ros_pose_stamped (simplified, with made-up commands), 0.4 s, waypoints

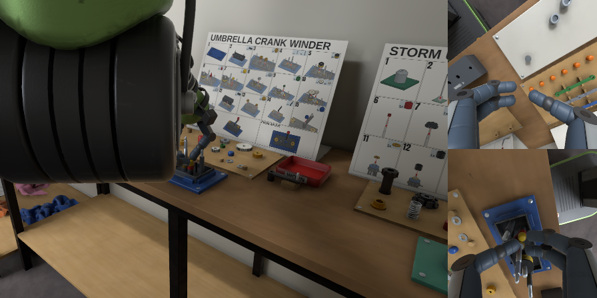R 392 -31 41, 2 -1 -100, -97 22 -2, 8, tips 0 -13 129, 12 14 131, -12 11 129. L 460 377 109, 0 0 -100, 62 79 0, 17, tips 0 18 129, 12 -17 131, -12 -17 131. Base. Camera -50 -405 302, 78 51 -37, 56 -82 5
right_pose: {position: {x: 0.3925, y: -0.0310, z: 0.0407}, orientation: {x: -0.623, y: 0.782, z: -0.009, w: 0.003}}
right_gripper: {position: 0.0080}
right_thumb: {thumb_x: 0.0000, thumb_y: -0.0125, thumb_z: 0.1291}
right_index: {index_x: 0.0115, index_y: 0.0143, index_z: 0.1313}
right_middle: {middle_x: -0.0115, middle_y: 0.0108, middle_z: 0.1295}
left_pose: {position: {x: 0.4597, y: 0.3767, z: 0.1094}, orientation: {x: -0.328, y: -0.945, z: 0.002, w: 0.001}}
left_gripper: {position: 0.0173}
left_thumb: {thumb_x: 0.0000, thumb_y: 0.0177, thumb_z: 0.1295}
left_index: {index_x: 0.0115, index_y: -0.0167, index_z: 0.1308}
left_middle: {middle_x: -0.0115, middle_y: -0.0166, middle_z: 0.1305}
base: {forward: 0.0000, left: 0.0000, turn_left: 0.000}

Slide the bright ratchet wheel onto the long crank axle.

right_pose: {position: {x: 0.3923, y: -0.0307, z: 0.0481}, orientation: {x: -0.623, y: 0.783, z: -0.009, w: 0.003}}
right_gripper: {position: 0.0293}
right_thumb: {thumb_x: 0.0000, thumb_y: -0.0236, thumb_z: 0.1291}
right_index: {index_x: 0.0115, index_y: 0.0233, index_z: 0.1303}
right_middle: {middle_x: -0.0115, middle_y: 0.0220, middle_z: 0.1305}
left_gripper: {position: 0.0166}
left_thumb: {thumb_x: 0.0000, thumb_y: 0.0172, thumb_z: 0.1297}
left_index: {index_x: 0.0115, index_y: -0.0166, index_z: 0.1308}
left_middle: {middle_x: -0.0115, middle_y: -0.0170, middle_z: 0.1309}
base: {forward: -0.0001, left: 0.0000, turn_left: 0.000}
